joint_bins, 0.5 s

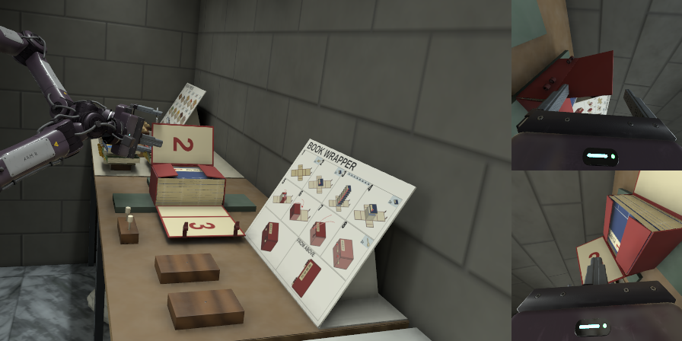R joints 17 15 -51 106 20 -37 -74, 576 64 188, 88 41 -25, -23 -10 -97, 0. L joints 75 64 -120 115 41 -26 -23, 584 175 197, 94 -33 -13, 12 -5 99, 105. Torso joints 741. Base. Camera 364 -1248 457, 35 90 -24, 93 -34 11

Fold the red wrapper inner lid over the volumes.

128 128 128 128 128 128 128 0 130 117 126 122 128 148 128 244 128 128 128 128
